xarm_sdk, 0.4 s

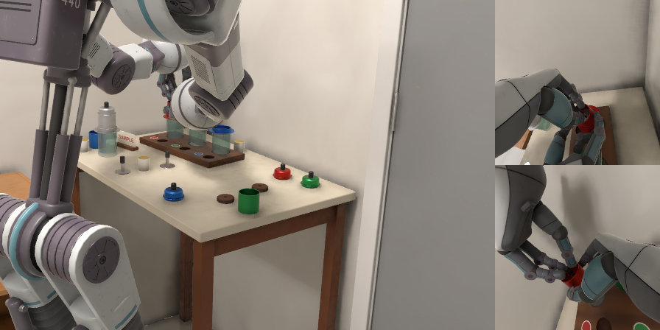R 856 433 115, 32 87 -37, 94 -35 -1, 31, tips 22 21 153, 23 88 155, 9 56 79. L 855 438 163, 0 1 -100, 15 -99 -1, 9, tips 22 -43 154, 34 -72 155, 9 -73 155. Base. Camera -803 -813 581, 82 48 -30, 51 -86 4
right.set_servo_cartesian([856.0, 432.9, 115.2, -179.1, -68.3, 68.8])
right.set_gripper_position(219)
right.move_thumb(21.5, 20.7, 153.5)
right.move_index(22.9, 87.6, 154.8)
right.move_middle(8.6, 56.0, 78.7)
left.set_servo_cartesian([855.3, 438.3, 163.1, -179.6, 0.0, 8.5])
left.set_gripper_position(62)
left.move_thumb(21.8, -43.5, 153.6)
left.move_index(34.2, -72.0, 155.1)
left.move_middle(8.8, -73.1, 154.5)
base.move(0.0, 0.0, 0.0)

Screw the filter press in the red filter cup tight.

right.set_servo_cartesian([856.1, 432.9, 112.9, -179.3, -68.2, 69.0])
right.set_gripper_position(112)
right.move_thumb(20.8, 34.5, 151.9)
right.move_index(24.5, 73.4, 151.9)
right.move_middle(8.6, 56.1, 78.8)
left.set_servo_cartesian([855.1, 437.9, 156.2, -179.8, 0.1, 8.5])
left.set_gripper_position(0)
left.move_thumb(21.6, -52.3, 152.0)
left.move_index(33.3, -65.5, 153.6)
left.move_middle(8.8, -68.5, 153.7)
base.move(0.0, 0.2, 0.0)
